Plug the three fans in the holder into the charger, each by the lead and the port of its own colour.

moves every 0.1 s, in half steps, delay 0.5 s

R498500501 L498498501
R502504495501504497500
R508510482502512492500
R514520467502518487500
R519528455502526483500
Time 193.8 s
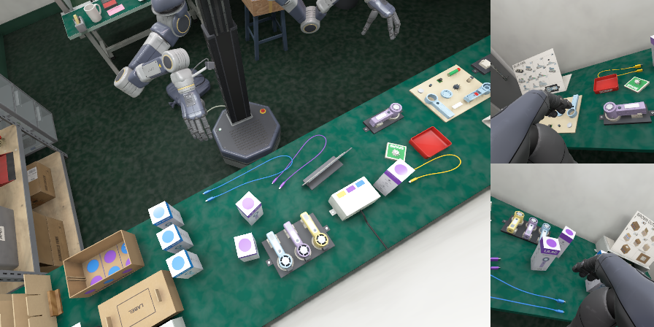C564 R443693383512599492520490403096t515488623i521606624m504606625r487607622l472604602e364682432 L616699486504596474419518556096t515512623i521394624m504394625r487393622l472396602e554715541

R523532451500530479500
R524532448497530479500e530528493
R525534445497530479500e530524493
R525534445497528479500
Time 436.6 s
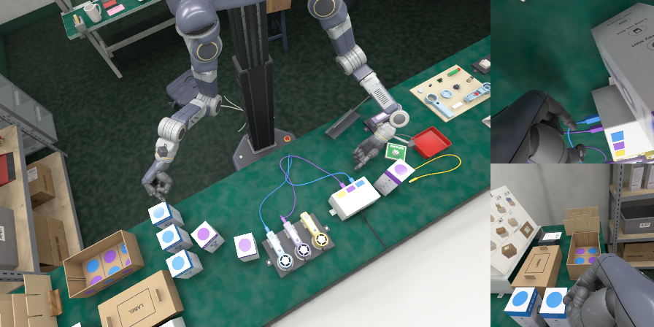C564 R407700316521571433405501470000t521544580i517546624m507544574r490540566l478539560e438709422 L590755361429511431503402481012t516472624i515434626m506456575r490460566l478461559e585701456

L530496527500526475500
L531496528498526476500
L532496526497526474500
L535496527496524475500e516488516
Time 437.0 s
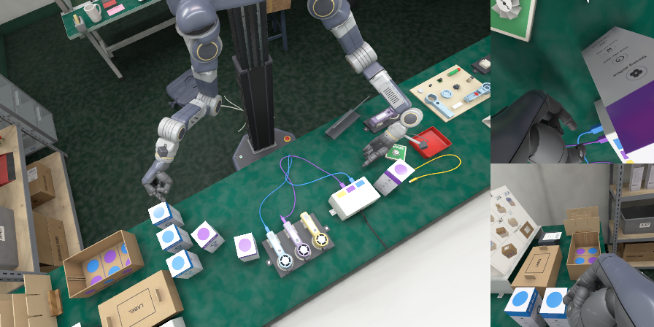C564 R407700316521571433405501470000t521544580i517546624m507544574r490540566l478539560e438709422 L598754364422527444484404477012t516472624i515434626m506456575r490460566l478461559e593696453

L535496527496524475500e515488519
L537494526495526473500e512490518
L537492523493526474500
L542490523491526475500
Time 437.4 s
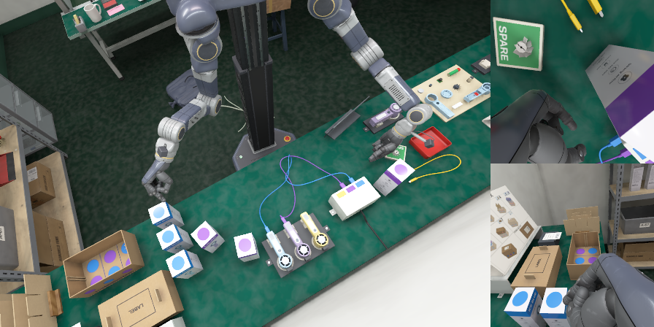C564 R407700316521571433405501470000t521544580i517546624m507544574r490540566l478539560e438709422 L605754370419543461461410482012t516472624i515434626m506456575r490460566l478461559e597693453

L545490521491524475500
L545492519491524475500
L544494517493524474500
L544496517491524475500
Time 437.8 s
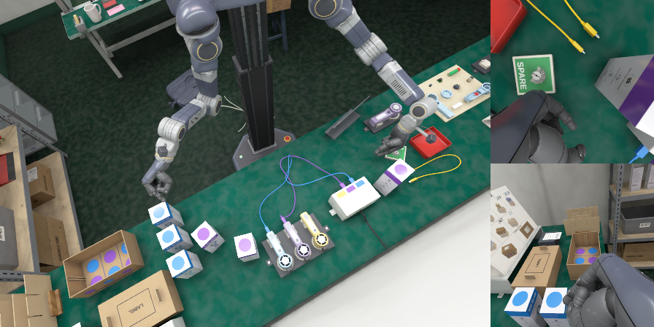C564 R407700316521571433405501470000t521544580i517546624m507544574r490540566l478539560e438709422 L613754376423558474442419494012t516472624i515434626m506456575r490460566l478461559e600691457

L543496516489524476500e506492519
L543500516490524473500
L540502515488522474500
L532506512489518479500
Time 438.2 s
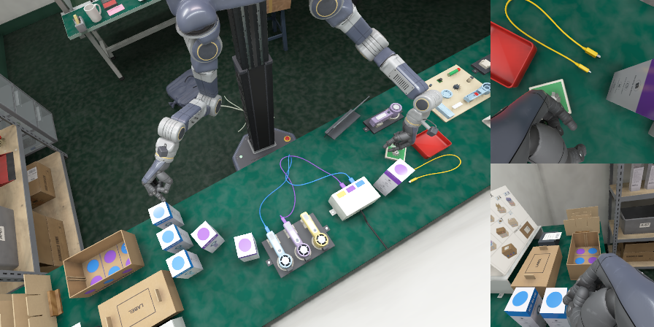C564 R407700316521571433405501470000t521544580i517546624m507544574r490540566l478539560e438709422 L623753381431570484428432512012t516472624i515434626m506456575r490460566l478461559e602689461

L525506512490516482500
L515506508493512488500
L510504506495508491500
hold
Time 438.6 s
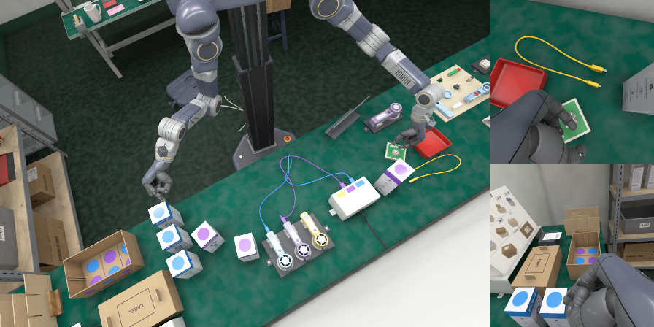C564 R407700316521571433405501470000t521544580i517546624m507544574r490540566l478539560e438709422 L634753384443582491420448531012t516472624i515434626m506456575r490460566l478461559e603688466

hold
hold
B499503495
B497511482
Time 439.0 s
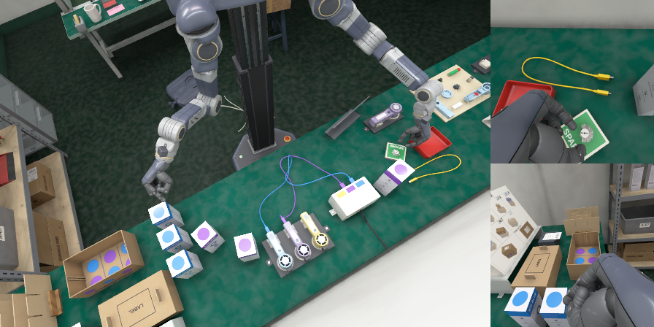C564 R407700316521571433405501470000t521544580i517546624m507544574r490540566l478539560e438709422 L640754386453588491419462544012t516472624i515434626m506456575r490460566l478461559e601689469

B495522464
L505500504 B494530450
B494534444
B494533445
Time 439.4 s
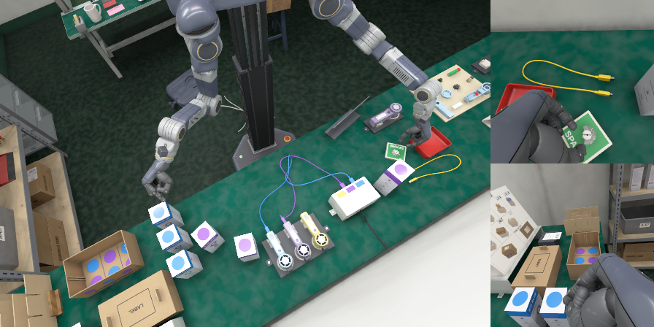C564 R407700316521571433405501470000t521544580i517546624m507544574r490540566l478539560e438709422 L641755386455589491419464546012t516472624i515434626m506456575r490460566l478461559e601690469

B494528454
B496518470
hold
hold
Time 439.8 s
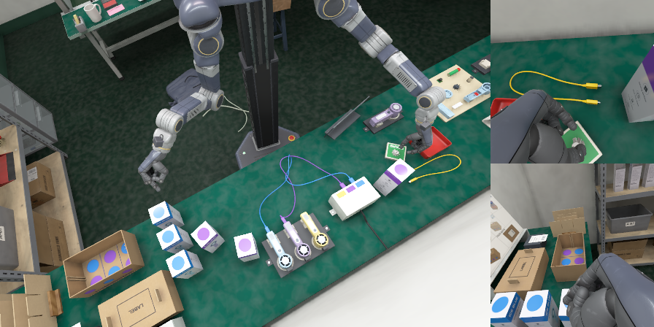C564 R400701329515571431402501480000t521544580i517546624m507544574r490540566l478539560e441709432 L640755376454589495424464554012t516472624i515434626m506456575r490460566l478461559e608690463

hold
hold
hold
hold
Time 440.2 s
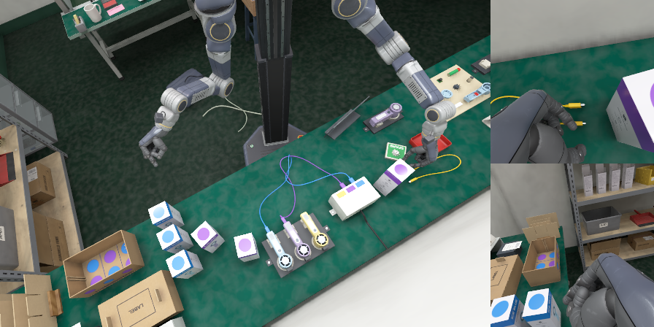C564 R395700350505571429400500493000t521544580i517546624m507544574r490540566l478539560e449709446 L639755364453589502432463564012t516472624i515434626m506456575r490460566l478461559e619689453

hold
hold
hold
hold
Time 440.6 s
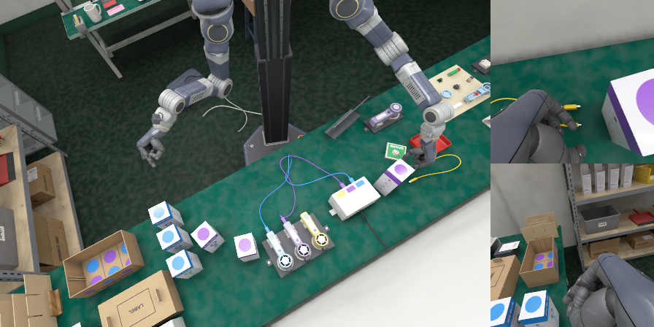C564 R393701350505571430400501494000t521544580i517546624m507544574r490540566l478539560e448709445 L637755363454589502432464564012t516472624i515434626m506456575r490460566l478461559e618689453

L506502503495504496500
L516506505491510491500
L522508506487516489500
L525510504483520486500
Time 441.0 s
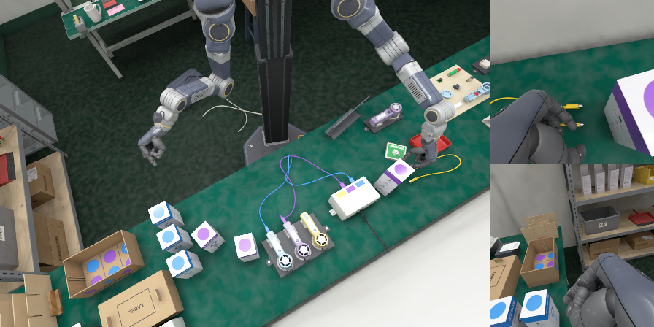C564 R394700350505571429400501494000t521544580i517546624m507544574r490540566l478539560e449709446 L639755363454589502432463564012t516472624i515434626m506456575r490460566l478461559e618689453

L527512504482520487500
L525512504482522487500
L523510504481522490500
L523508504481522490500
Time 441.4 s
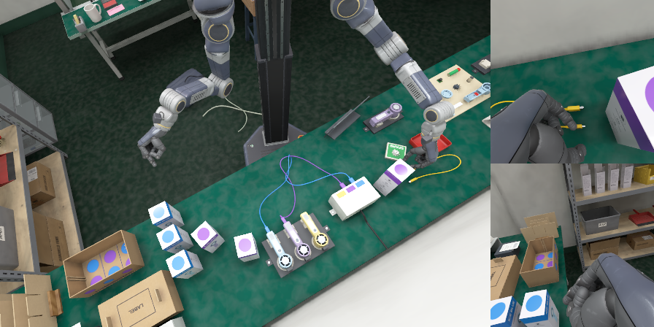C564 R394700350505571430400501494000t521544580i517546624m507544574r490540566l478539560e449709446 L640756363457590500433468567012t516472624i515434626m506456575r490460566l478461559e618690455

L523504504484518491500
L517502502485516494500
L510500501489512497500
L505500502493508499500
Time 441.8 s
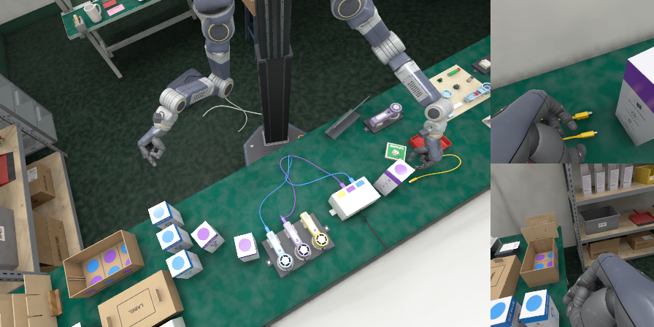C564 R394700350505571430400501494000t521544580i517546624m507544574r490540566l478539560e449709446 L646759364465594495443483580012t516472624i515434626m506456575r490460566l478461559e616692457

hold
hold
L498498501
hold
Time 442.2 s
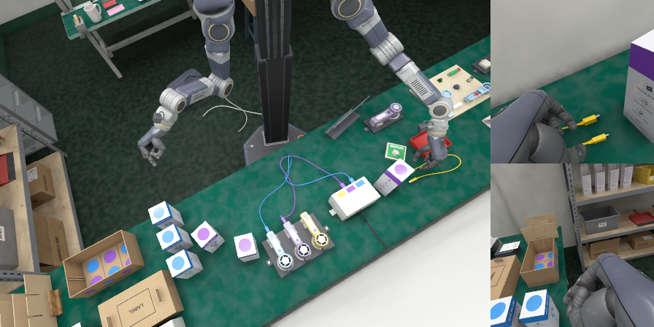C564 R394700350505571430400501494000t521544580i517546624m507544574r490540566l478539560e449709446 L651760364469594487455497589012t516472624i515434626m506456575r490460566l478461559e615692457

L498500501
L494506501
L489514497500502500500
L484524495
L480528493
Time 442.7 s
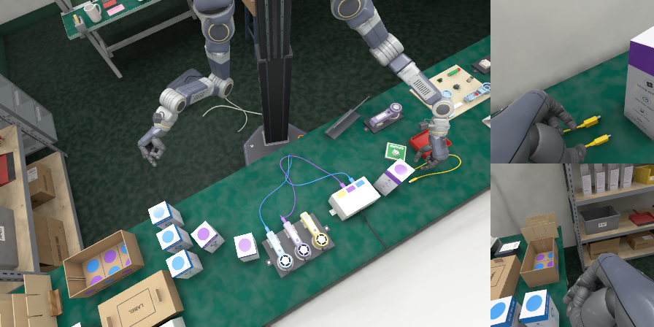C564 R394700350505571430400501494000t521544580i517546624m507544574r490540566l478539560e449709446 L652760363469594486458500591012t516472624i515434626m506456575r490460566l478461559e615693456

L480532493
L484532495499500498500
L485530497
L490524499
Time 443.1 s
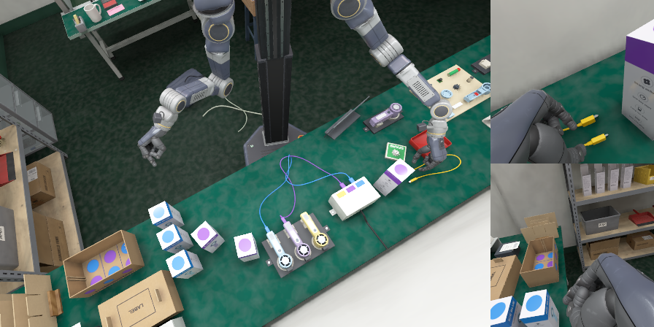C564 R394700350505571429400501494000t521544580i517546624m507544574r490540566l478539560e449709446 L651763363469594486459500591012t516472624i515434626m506456575r490460566l478461559e615693455

L493516499
L495510498
L497504499
hold
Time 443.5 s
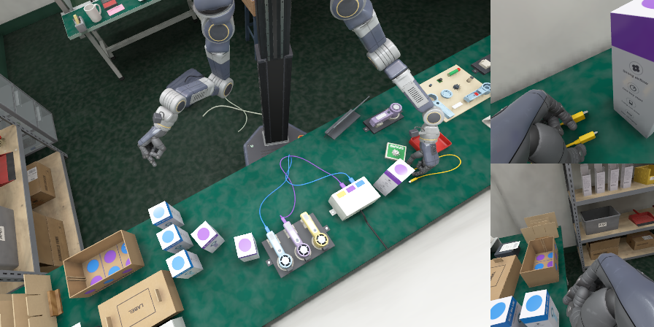C564 R394700350505571430400501494000t521544580i517546624m507544574r490540566l478539560e449709446 L647770361469594486459500591012t516472624i515434626m506456575r490460566l478461559e612695452

hold
Lt499499500
Lt499496500i500505500
L496504502500502500500i500506500
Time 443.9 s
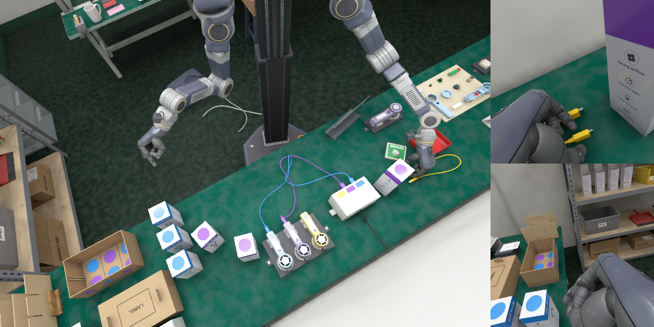C564 R394700350505571429400501494000t521544580i517546624m507544574r490540566l478539560e449709446 L646773361469594486459500591012t515473624i515435626m506456575r490460566l478461559e611696450

Lt500495500
Lt500494500i501507500
L498504501i501506500
Lt500494500i501506500
Lt500493499i501506499
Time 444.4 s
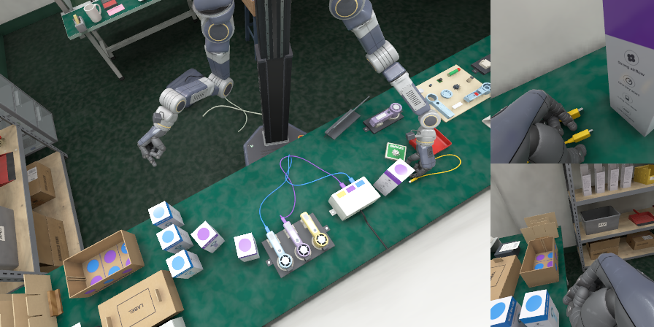C564 R394700350505571429400501494000t521544580i517546624m507544574r490540566l478539560e448709446 L646773360469594486459500591011t515472624i515436626m506456575r490460566l478461559e611695450

L498504501t499492499
Lt499492499
Lt500493498i501505498m500500499
Lt501486495i502513495m500500497r500499498l501500498
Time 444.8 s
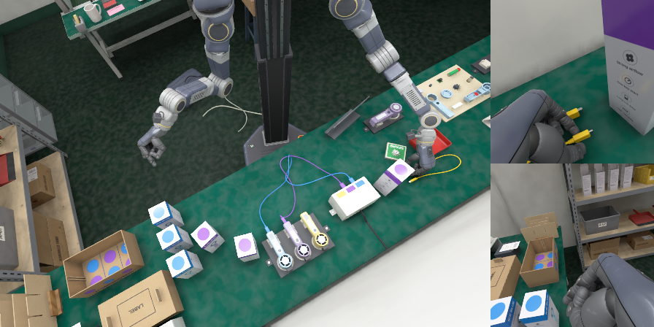C564 R394700350505571429400501494000t521544580i517546624m507544574r490540566l478539560e448709446 L645773361469594486459500591005t515470625i516444626m506456575r490460566l478461559e611695450

Lt501479492i503520491r500500497
Lt502477491i504521490m500500497l501500497e505496502
L498494501t504467485i506530483m500500497r500500497
L499482503t504463482i506534479m500500497r500500497l501500498
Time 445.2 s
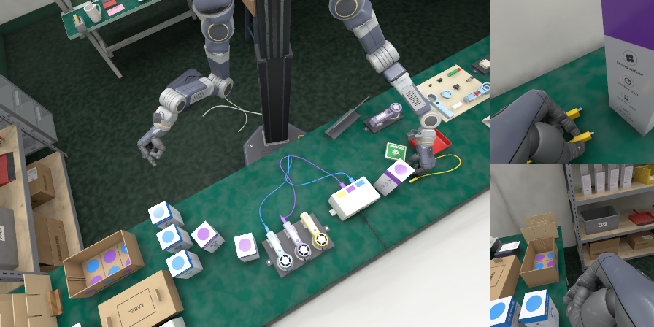C564 R394700350505571429400501494000t521544580i517546624m507544574r490540566l478539560e448709446 L645773361469594486459500591000t516467625i517447626m506456575r490460566l478461559e611695450

L498472501t504468485i506530483m500500497l500500498
L499470503t503476490i504523489m500500497r500500497l500500498
L499478503t504483494i503516493m500500497l500500498
L499490503i503517492m500500497r500499497l500499498
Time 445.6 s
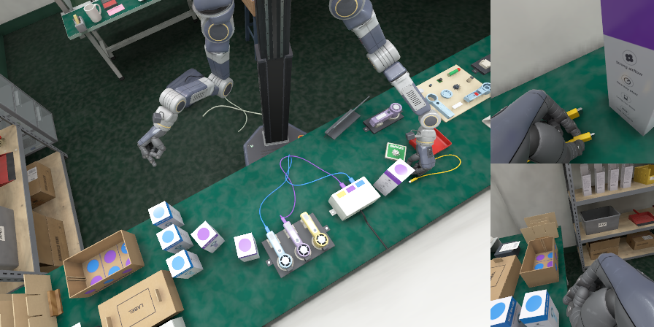C564 R394700350505571429400501494000t521544580i517546624m507544574r490540566l478539560e448709446 L645773361469594486459500591000t515466624i517449625m506456571r490460563l479461557e612695450

L498496501m500500497r500499497l500499498
Lm500500497l500499498
Li503517493m500503501r500499499
Lm500500507
